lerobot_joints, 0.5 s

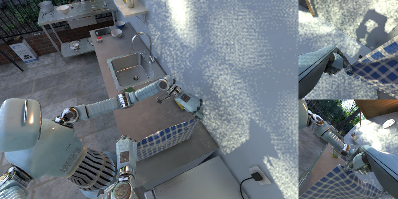R joints 121 36 -99 61 7 75 91, 453 149 1253, -5 27 -96, -53 81 26, 0, tips 18 78 127, 19 91 126, 7 72 70, -10 65 58, -22 63 51. L joints 71 58 1 53 68 -67 -45, 726 421 1253, 42 16 -89, -83 46 -31, 0, tips 17 -78 127, 18 -94 127, 7 -73 69, -10 -65 57, -22 -62 51. Torso joints 400. Camera 647 8 1885, -25 54 -80, 92 38 -3
{"right_j1.pos": 121.0, "right_j2.pos": 36.2, "right_j3.pos": -99.1, "right_j4.pos": 61.2, "right_j5.pos": 6.6, "right_j6.pos": 75.3, "right_j7.pos": 90.8, "right_grip.pos": 0, "right_thumb_x.pos": 18.2, "right_thumb_y.pos": 78.3, "right_thumb_z.pos": 126.5, "right_index_x.pos": 18.6, "right_index_y.pos": 90.6, "right_index_z.pos": 125.8, "right_middle_x.pos": 6.7, "right_middle_y.pos": 71.8, "right_middle_z.pos": 70.3, "right_ring_x.pos": -10.0, "right_ring_y.pos": 64.6, "right_ring_z.pos": 57.6, "right_little_x.pos": -21.9, "right_little_y.pos": 62.9, "right_little_z.pos": 50.8, "left_j1.pos": 71.1, "left_j2.pos": 58.1, "left_j3.pos": 0.5, "left_j4.pos": 52.6, "left_j5.pos": 67.7, "left_j6.pos": -67.5, "left_j7.pos": -45.2, "left_grip.pos": 0, "left_thumb_x.pos": 17.1, "left_thumb_y.pos": -78.2, "left_thumb_z.pos": 126.6, "left_index_x.pos": 18.0, "left_index_y.pos": -94.1, "left_index_z.pos": 126.7, "left_middle_x.pos": 6.9, "left_middle_y.pos": -73.0, "left_middle_z.pos": 68.6, "left_ring_x.pos": -9.9, "left_ring_y.pos": -64.9, "left_ring_z.pos": 57.2, "left_little_x.pos": -22.0, "left_little_y.pos": -62.4, "left_little_z.pos": 50.6, "t1.pos": 400.2}

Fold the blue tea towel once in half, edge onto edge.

{"right_j1.pos": 121.0, "right_j2.pos": 36.2, "right_j3.pos": -99.1, "right_j4.pos": 61.2, "right_j5.pos": 6.6, "right_j6.pos": 75.2, "right_j7.pos": 90.8, "right_grip.pos": 0, "right_thumb_x.pos": 18.6, "right_thumb_y.pos": 99.5, "right_thumb_z.pos": 116.9, "right_index_x.pos": 23.6, "right_index_y.pos": 68.4, "right_index_z.pos": 115.7, "right_middle_x.pos": 6.8, "right_middle_y.pos": 70.2, "right_middle_z.pos": 68.5, "right_ring_x.pos": -10.3, "right_ring_y.pos": 65.0, "right_ring_z.pos": 57.5, "right_little_x.pos": -21.4, "right_little_y.pos": 63.0, "right_little_z.pos": 50.2, "left_j1.pos": 71.1, "left_j2.pos": 58.1, "left_j3.pos": 0.5, "left_j4.pos": 52.7, "left_j5.pos": 67.7, "left_j6.pos": -67.5, "left_j7.pos": -45.2, "left_grip.pos": 0, "left_thumb_x.pos": 17.2, "left_thumb_y.pos": -91.1, "left_thumb_z.pos": 121.8, "left_index_x.pos": 19.7, "left_index_y.pos": -83.2, "left_index_z.pos": 123.7, "left_middle_x.pos": 6.7, "left_middle_y.pos": -71.0, "left_middle_z.pos": 67.6, "left_ring_x.pos": -10.1, "left_ring_y.pos": -65.1, "left_ring_z.pos": 57.2, "left_little_x.pos": -21.2, "left_little_y.pos": -62.4, "left_little_z.pos": 49.8, "t1.pos": 400.3}
